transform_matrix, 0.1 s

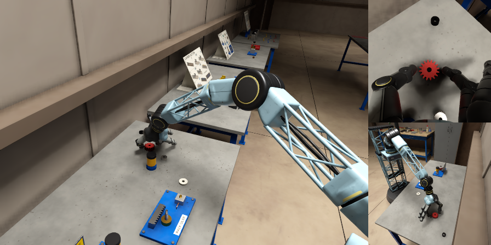R 1054 -140 32, 52 -15 -84, -29 -96 -1, 62, tips 0 -43 176, 30 124 157, 0 42 178, -30 124 157. Base. Camera 188 527 773, 60 -63 -49, -70 -71 6
matrix: 0.803 -0.288 0.522 1.054 -0.245 -0.957 -0.153 -0.140 0.544 -0.005 -0.839 0.032; gripper: 0.062; thumb: 0.000 -0.043 0.176; index: 0.030 0.124 0.157; middle: 0.000 0.042 0.178; ring: -0.030 0.124 0.157
base: 0.000 0.000 0.000

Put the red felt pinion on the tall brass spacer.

matrix: 0.802 -0.288 0.524 1.055 -0.244 -0.958 -0.153 -0.140 0.545 -0.005 -0.838 0.026; gripper: 0.063; index: 0.030 0.125 0.157
